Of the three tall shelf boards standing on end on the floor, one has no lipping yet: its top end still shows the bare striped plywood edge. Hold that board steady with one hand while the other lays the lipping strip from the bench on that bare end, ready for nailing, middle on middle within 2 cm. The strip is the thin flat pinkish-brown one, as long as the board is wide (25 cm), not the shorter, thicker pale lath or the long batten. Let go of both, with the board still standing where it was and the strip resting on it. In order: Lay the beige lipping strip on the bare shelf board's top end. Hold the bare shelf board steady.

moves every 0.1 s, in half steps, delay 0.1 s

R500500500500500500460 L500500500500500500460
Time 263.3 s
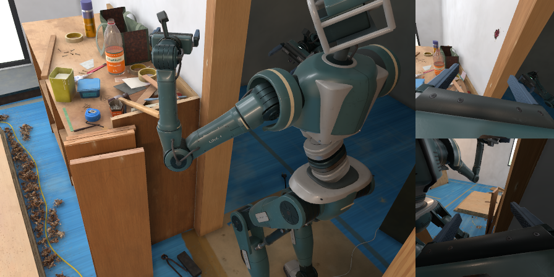C539 R587669581427515433432469566110e676698576 L488614521510508599600497490110e491684456

R503498495491496504460 L500496498491500504460
R510496488476488512460 L497490494473502511460
R515494483461484519460 L497482496458506516460
R519490482451482523500 L496476501449510519466
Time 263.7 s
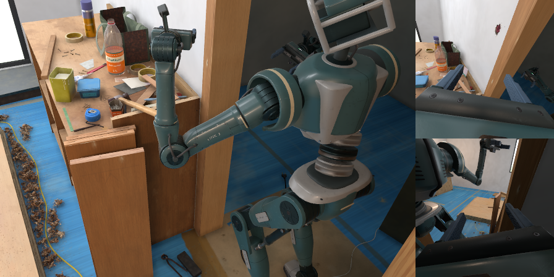C539 R588668580430503428430472566084e676700575 L487613521510521597599501489087e488678453

R519488482445482524500 L494476511449516519500
R516484487443484522500 L488484537460524513500
R512482490443486520500 L482494560473532507500
R505480493438490519500 L476510580495534497500
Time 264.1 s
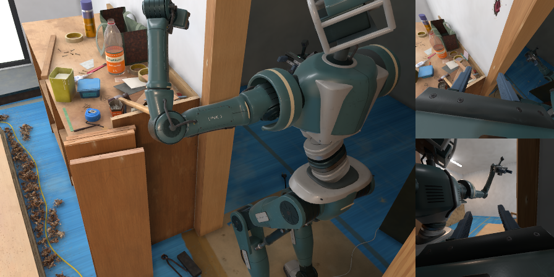C539 R592666577442463427426487566058e672708565 L486609526519553583596507474057e485645438

R499478496429494515500 L470530595522532486500
R488478500423498510500 L467556597545524478500
R476478504421502504500 L465572590560508473500
R466480504422506496500 L470580572566488472500
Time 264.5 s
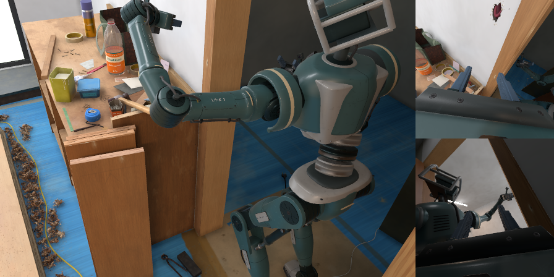C539 R591661576449426455424513564058e668716549 L480616545540535584589504456057e487629437

R456482504422508485500 L474586559564472470500e505670495
R441490500426510475500 L479588553558458469500e526674495
R430500492431512464500 L480590548547446467500
R417514478443512453500 L482584546537440467500
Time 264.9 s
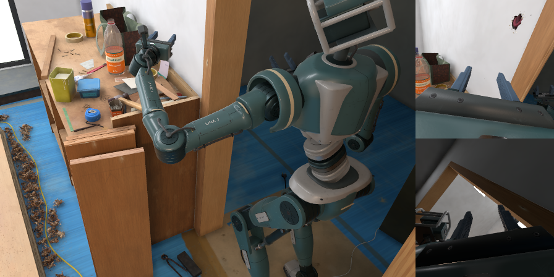C539 R580658577438422502433555550058e668720529 L474634557522489597597499478057e487659437

R410530463456510447500 L480584546525436469500
R410546449473506442500 L481586552515436469500
R417562434492502443500 L481590554505436469500e505554562
R425578422512498445500 L480594556492436467500e497544584
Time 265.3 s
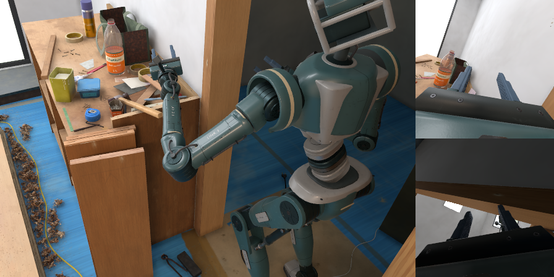C539 R562664568415453525462587533058e674719529 L470652568474474593595477520057e494681442

R436588414529492448500 L482600558474440466500e490528601
R447596410544488451500 L486598557455450465500e485512610
R459602410555484456500 L493590550439468466500e482494605
R470608410562480460500 L497578541431484466500
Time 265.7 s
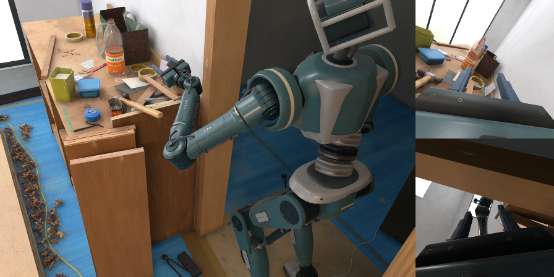C539 R549682550403482513491586550058e675714550 L466672580436504577572467561057e493688462

R478610412569474467500 L500564533429496466500
R487612417572470473500 L505554526431504464500
R496614421573468479500 L509546519431512464500
R504614422572466483500 L513540514432518461500
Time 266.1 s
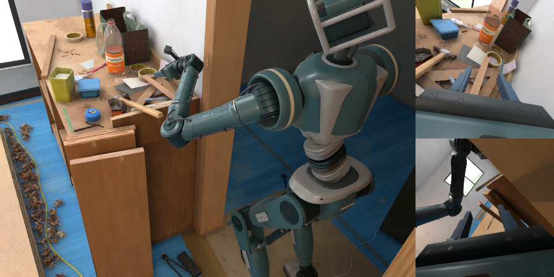C539 R545705531400502492495555583058e670709565 L466685586442554561564485575057e489682481

R511612425571464487500 L514536510436522461500
R514604430566464492500 L513530504445522463500
R514586443552470495500 L512522500456520469500
R513560459536478498500 L512514498468516477500
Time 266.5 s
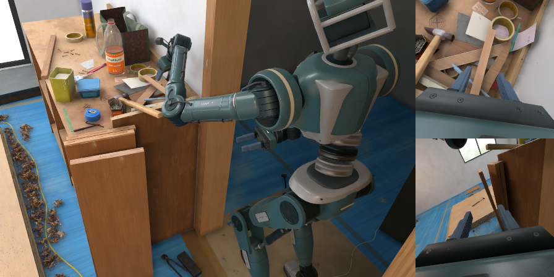C539 R548727516406518473475511596058e663705572 L469692588468588536573499568057e489673497

R509530480518490499500 L506506499483508487500
L502502500
L500500500500500500500
hold
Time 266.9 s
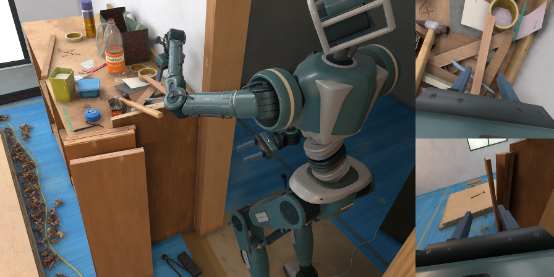C539 R549733512408522469468500595058e659705573 L470693588478594527577500564057e490669503

hold
L490518502500500500487
L481534505
L475548509500498500500
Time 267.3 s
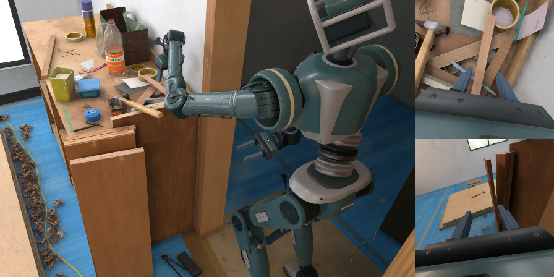C539 R549732512408523469468500595058e659704573 L469696588477594527577500564049e490670503

L478550512
L484548511
L487538508
L493522505
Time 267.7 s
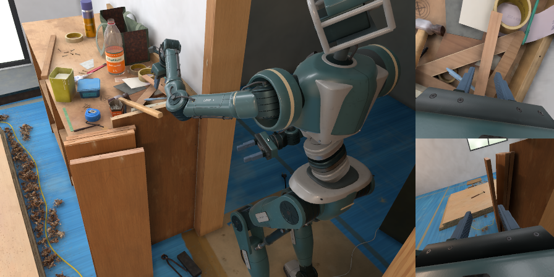C539 R549732512408523469468500595058e659704573 L465706591477594527576500565044e492672504

hold
hold
L500498500500500500476
hold
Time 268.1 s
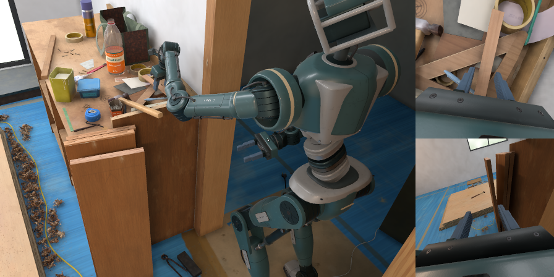C539 R549732512408523469468500595058e659704573 L464707591477594527576500564044e492673505

hold
hold
hold
hold
L500500500500500500493
L500500500500500500504
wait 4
L500478498
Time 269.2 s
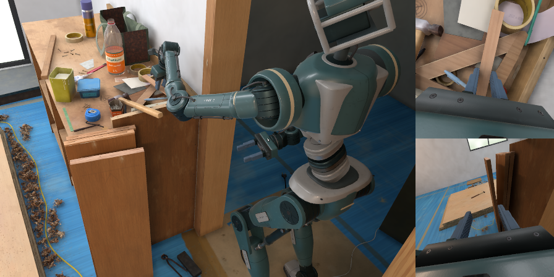C539 R549732512408523469468500595058e659704573 L464707591477594527576500564025e492673505

L501452492
L499428482504496501500
L498420468508488501500
L495418448516472497500
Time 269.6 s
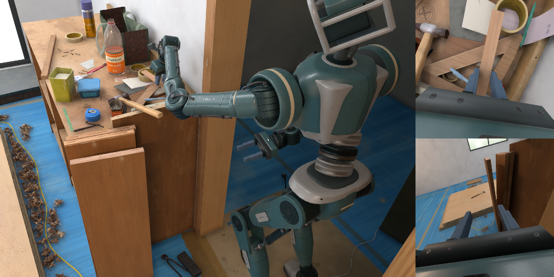C539 R549732512408523469468500595058e659704573 L464701590477593527576500565025e490670504

L494426432524456496500e479508439
L494442424527450493500
L496456423527448489500
L496466423526448487500
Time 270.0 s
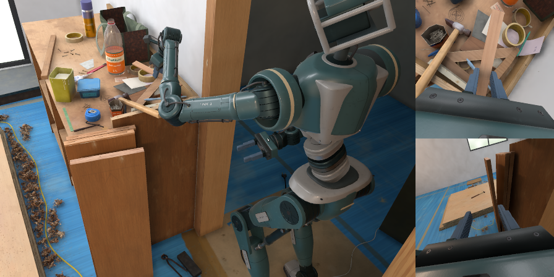C539 R549732512408522469468500595058e659704573 L463683577470589535556486582025e486671492

L496474423526448485500
L498482421525448481500
L497488417523450480500
L499492413522450478500
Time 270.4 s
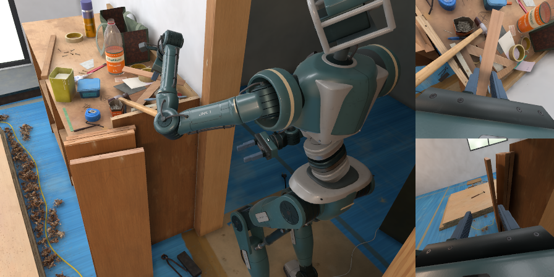C539 R549732512408523469468500595058e659704573 L462678563466585540525468591025e484673477

L500496407520450476500e500486400
L503506406514456477500e502468388
L503512406510462478500
L507516411507470482500
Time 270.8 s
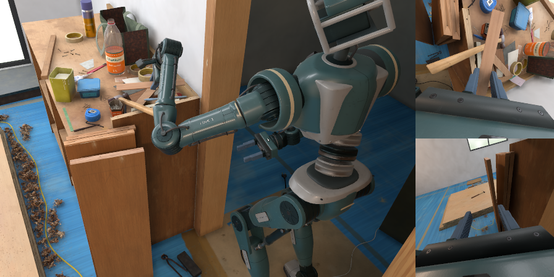C539 R549732512408523469468500595058e659705574 L462676541465585540483452586025e484671456

L506522422502484489500
L506528430497496496500
R498500500 L506530432494500499500
R484500493 L510544419488500500500
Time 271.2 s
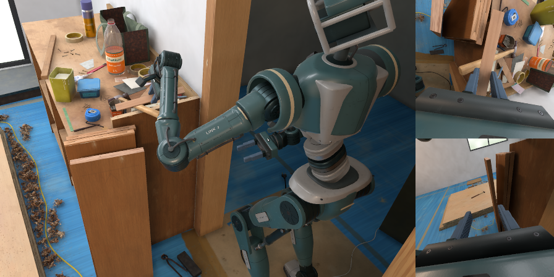C539 R549732512408523469468500595058e659704574 L464680525467586538468451581025e490673441

R464500482 L513564400480500502500
R440500470 L515584392471500499500e569532433
R420500463 L518594395464500500500e559490418
R409500457 L521602403459500499500e550478428
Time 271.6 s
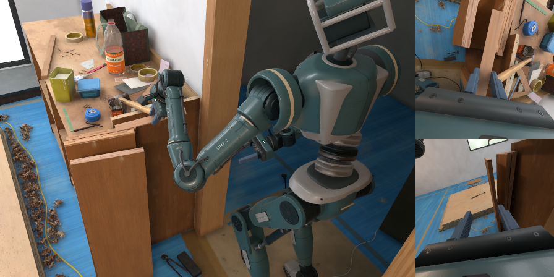C539 R542732509408522469468500595058e651706572 L466692506467590527468462587025e503684430

R407502456 L523606411457500500500
R411500457 L523610423459500499500
R418500460 L523612435464500500500
R429500466 L522600455476500500500
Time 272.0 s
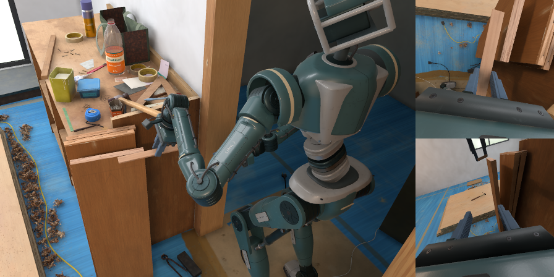C539 R523733500408522469468500595058e631707564 L471714488466594500468488594025e512680418

R442500472 L520582476488500500500
R464500482 L512552490
R486500492 L506522497498500500500
hold
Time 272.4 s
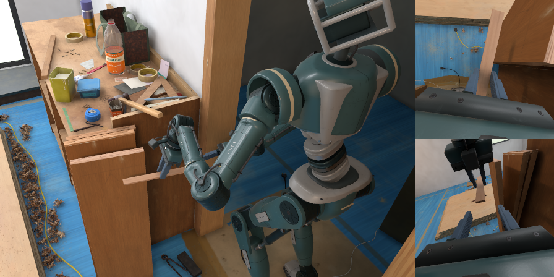C539 R510732494408522469468500595058e620706556 L474731481466593489468500595025e515680415

hold
hold
R500500500
R498500498
R488498492500498498500
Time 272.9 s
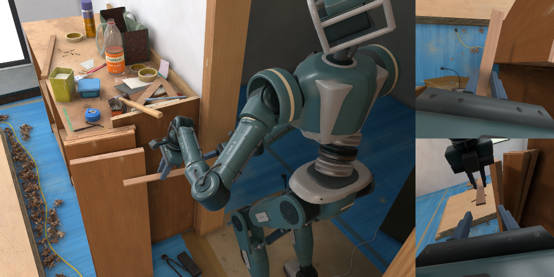C539 R510732494408523469468500595058e620705556 L474732481466593488468500595025e515680416

R479496485500498498486
R471496483
R471498483502500498500
R471498487
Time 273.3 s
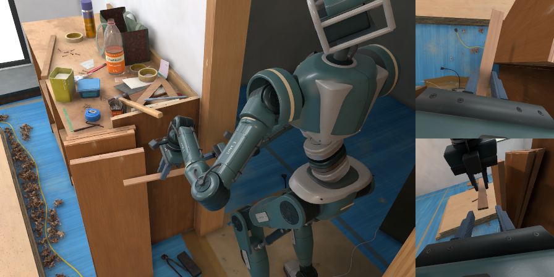C539 R506732491408523468467500595047e616704554 L474732481466593488468500595025e515680416

R476498490
R487500494
R496500499
hold
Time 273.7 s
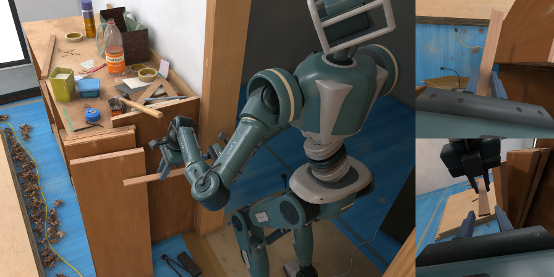C539 R502732489408524469468500595044e611702550 L474732481466593488468500595025e515680416

R500500500500500500473
hold
hold
hold
hold
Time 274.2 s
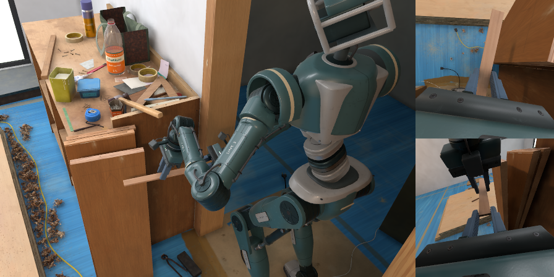C539 R502732489408524468467500595026e611702550 L474732481466593488468500595025e515680416

hold
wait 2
L500500500500500500519
hold
hold
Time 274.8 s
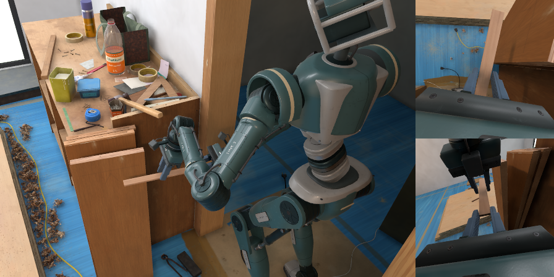C539 R502732489408524469468500595025e611702550 L474732481466593488468500595034e515680416

hold
L501494496500500500514
L501474486
L504466467
